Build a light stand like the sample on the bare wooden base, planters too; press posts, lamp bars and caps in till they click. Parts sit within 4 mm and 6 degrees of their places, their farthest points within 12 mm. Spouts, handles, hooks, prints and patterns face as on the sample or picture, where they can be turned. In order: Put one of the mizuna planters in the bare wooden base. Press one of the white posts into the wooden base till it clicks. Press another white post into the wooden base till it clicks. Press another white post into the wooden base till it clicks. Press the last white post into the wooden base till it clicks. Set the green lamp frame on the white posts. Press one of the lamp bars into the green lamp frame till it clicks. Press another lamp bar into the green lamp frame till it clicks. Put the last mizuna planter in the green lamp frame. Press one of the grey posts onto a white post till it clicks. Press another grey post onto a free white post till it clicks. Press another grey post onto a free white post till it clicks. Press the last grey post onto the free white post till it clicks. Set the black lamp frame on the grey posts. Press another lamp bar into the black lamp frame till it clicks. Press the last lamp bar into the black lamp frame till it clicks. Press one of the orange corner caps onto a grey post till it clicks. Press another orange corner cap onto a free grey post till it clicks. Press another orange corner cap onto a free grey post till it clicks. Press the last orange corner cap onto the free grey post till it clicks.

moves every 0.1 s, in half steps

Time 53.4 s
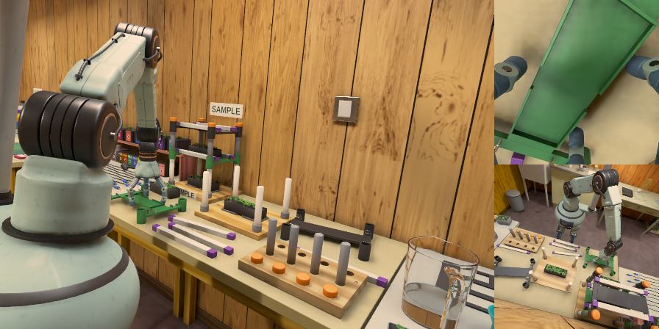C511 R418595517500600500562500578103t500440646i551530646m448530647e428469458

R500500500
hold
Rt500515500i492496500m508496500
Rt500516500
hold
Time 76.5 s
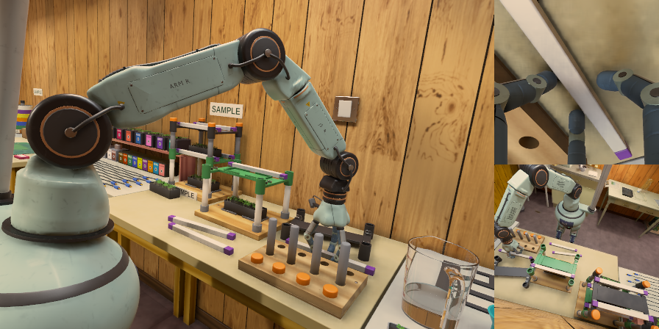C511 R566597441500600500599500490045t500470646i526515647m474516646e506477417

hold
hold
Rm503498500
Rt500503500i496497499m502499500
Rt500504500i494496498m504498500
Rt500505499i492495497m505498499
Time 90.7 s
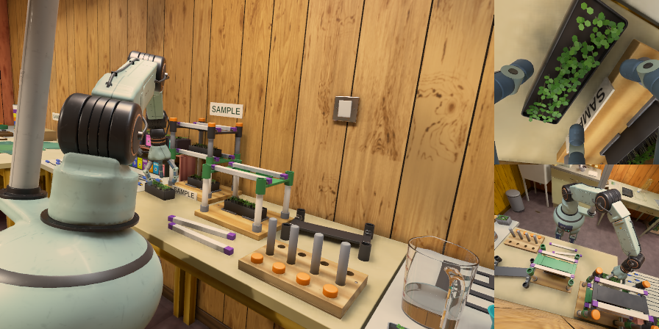C511 R421585559507599507568490573091t500446646i546527647m454527647e430485477

R505494506484500515500
hold
hold
hold
hold
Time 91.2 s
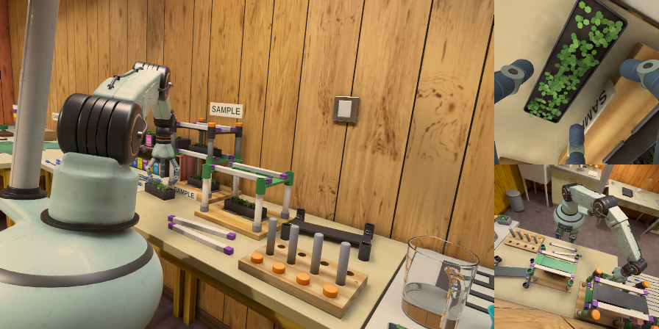C511 R422584559500600500568500573091t500446646i546527647m454527647e432490479

R500518500
R498536499
R497542498
R497538498499502502500
R498522499
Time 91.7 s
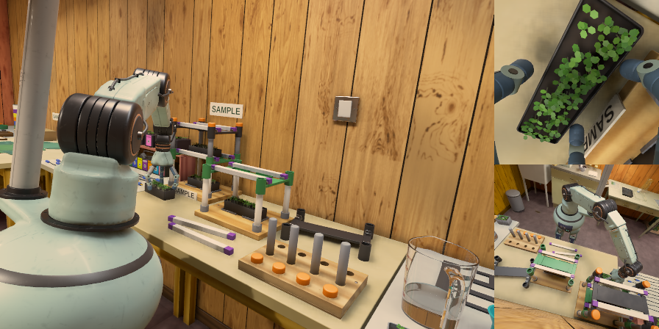C511 R421593559500600499569501573091t500446646i546527647m454527647e431495480

R500506500500500500500
hold
R500500500
Rt500512500i491495500m509495500
Rt500514500i490494500m510494500
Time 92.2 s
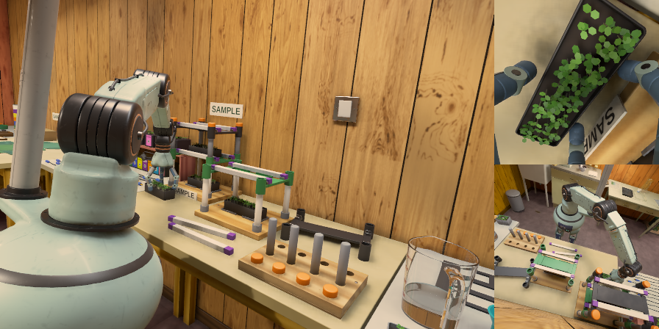C511 R421593559500600500569500573080t500453647i542525647m458525647e431495480

Rt500513500i490494500m509495500
Rt500508500m507496500
Rt500512499i491494499m508494499
Rt500514498i490493498m509493499
Rt500516497i491492498m509491498
Rt500517496i492490498m508490498
Rt500518495i493488498m508488498
Ri493487498m507487498
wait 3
R500496500
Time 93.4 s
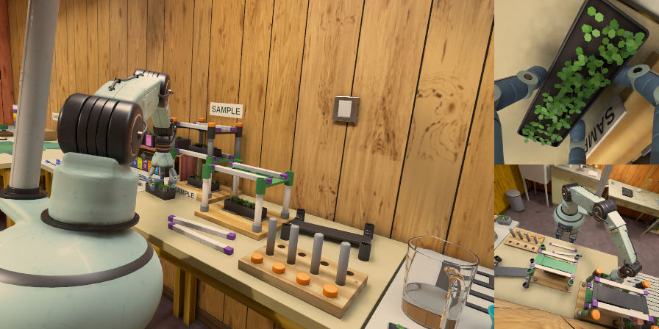C511 R421593559500600500569500573070t500460647i537524647m462523647e431495480

R504476495
R510452490
R525438473
R538434456500498500500
R547432445
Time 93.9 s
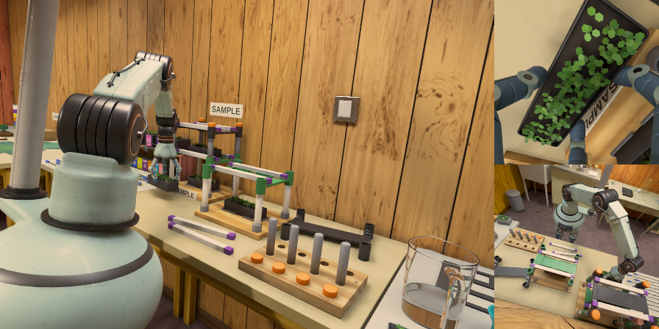C511 R426581553500600500568500573070t500460647i537523647m462523647e435480475

R553430445500498500500
R556428444
R557428445497498500500
R559428447
R559426449498498499500
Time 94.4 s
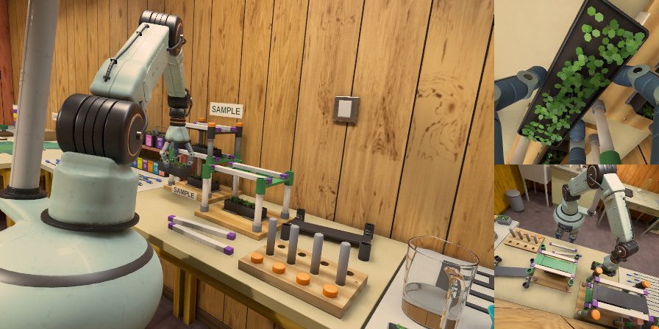C511 R441561538500600500567500574070t500460647i537523647m462523647e444458461

R563426452498498499500
R564430453
R571440453498498499500
R578454451498496499500
R587472449
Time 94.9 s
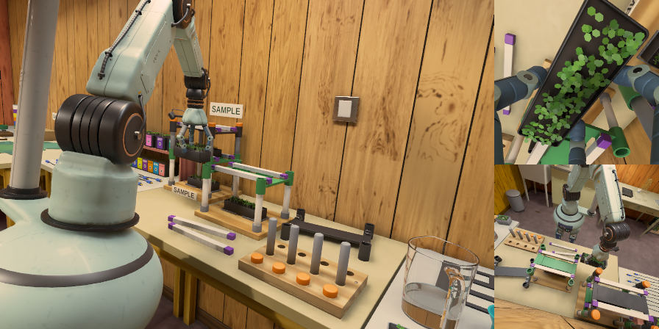C511 R460544525500600500565500576070t500460647i537523647m462523647e451445446

R593488451500498500500
R598494455500498500500
R597494459498498499500
R600496462498498499500
R601496467498498499500
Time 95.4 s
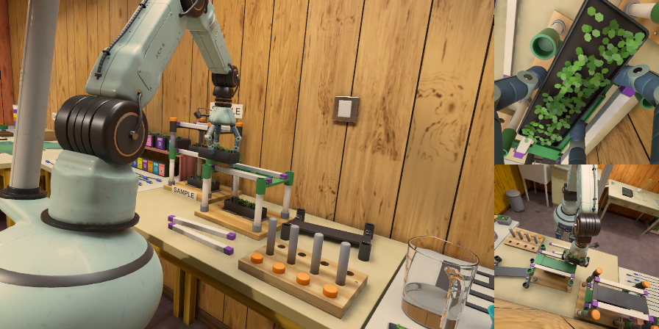C511 R486542513500600500563500577070t500460647i537523647m462523647e460441439

R597496472498498499500
R589498476
R573504482500498500500
R555514489
R536526494500498497500
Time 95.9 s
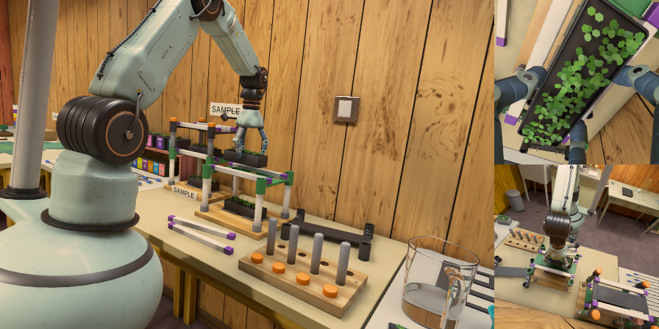C511 R508543507499600500562501578070t500460647i537523647m462523647e469444439

R522534497
R508522499
hold
R498500499
hold
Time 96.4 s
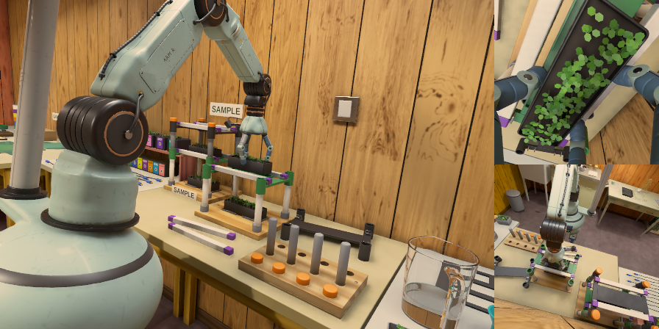C511 R511547506500600500562500579070t500460647i537523647m462523647e471446440

hold
R498504499
R496508495
R498512496
R500514500
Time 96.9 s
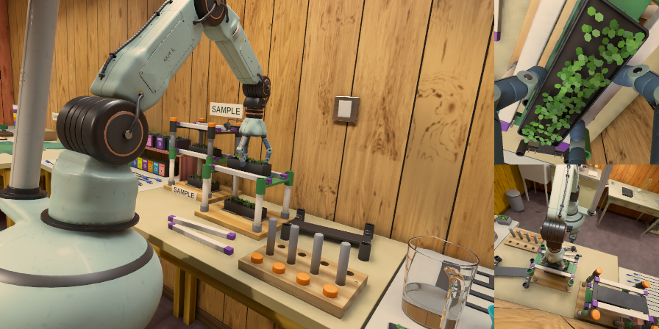C511 R511549506500600500562500579070t500460647i537523647m462523647e471446440

R500514500
R500512500
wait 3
Rt500501500i498498500m502498500
R500500500t500501500i500500501m500500501
Rt500498500i502501500m498501500
Rt500497500i504501500m496501500
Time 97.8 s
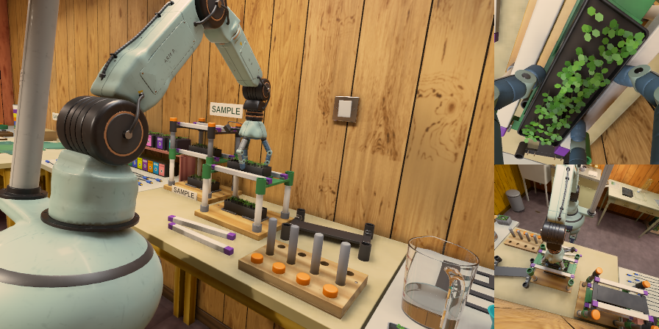C511 R511551506500600500562500579074t500458647i538525647m461525647e471447441

Rt500488499i509504499m491504499
R500496500t500487499i512505499m488505499
R500484500t500492499i506502499m494502499
R500472500i501499500m500499500
R498468499
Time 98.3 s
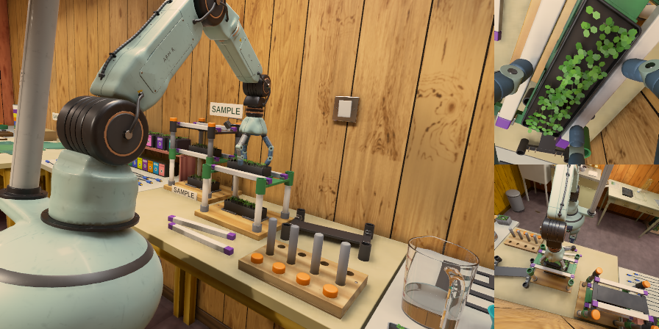C511 R511547506500600500562500579094t500446646i547528647m452528647e470446440

R500472500
R500484500
hold
R500500500
hold
R501496498t500506500i495497500m505497500
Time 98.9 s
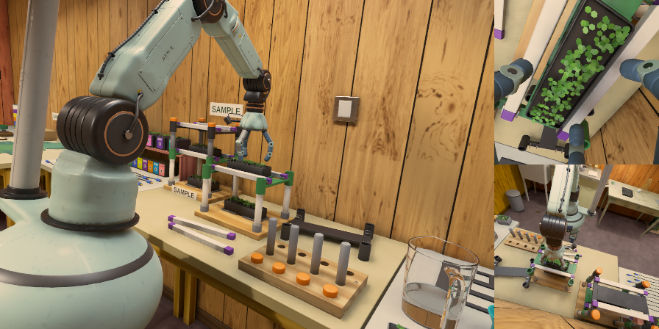C511 R511544506500600500562500579091t500446646i546527647m454527647e470444439

R502478491t500512500i490494500m510494500
R503460482t500512501i490494500m510494500
R505462469t500512500i490494500m510494500
R509474457t500512500i489494500m510494500
R511490448t500512500i489494500m511494500
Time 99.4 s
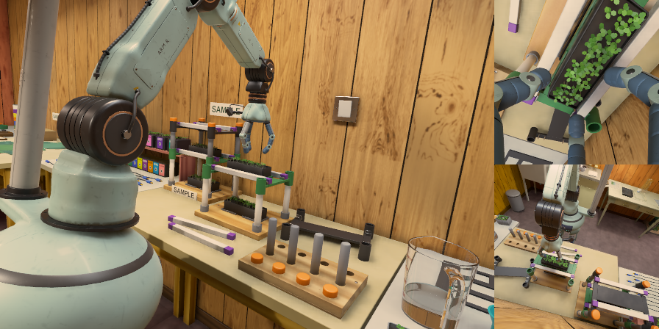C511 R512536498500600500561500579055t500466647i531518647m469518647e468440433

R513504442t500512500i489494500m511494500
R516514425t500504499i495497498m505497498
R517522409t500513495i483490493m517490493
R519526400t500504499i495497498m505497498
R520528398t500511497i487492495m513493495
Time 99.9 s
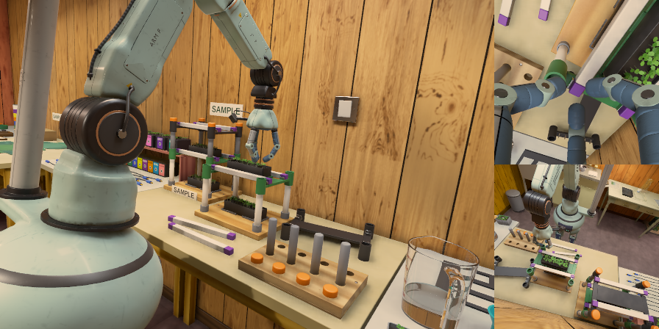C511 R517542475500600500561500579023t500480644i516510643m484510643e466434422

R520528398t500495502i506503503m495503503
R520528401t500502500i496498500m504498500
R520530401t500494503i508504504m493504504
R520534401
R518546404m494503502
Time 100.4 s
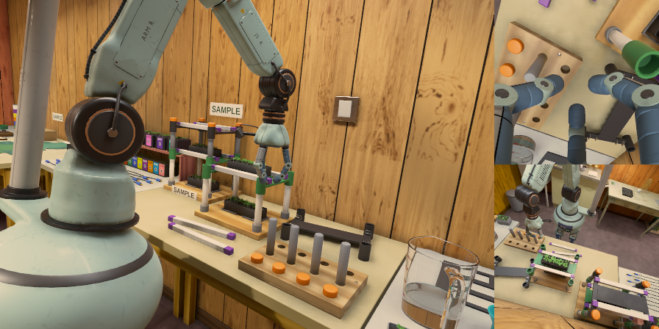C511 R522550448500600500561500579030t500477647i520511646m481511646e466431413

R517554413
R515556422
R514556433
R510556455
R504556478
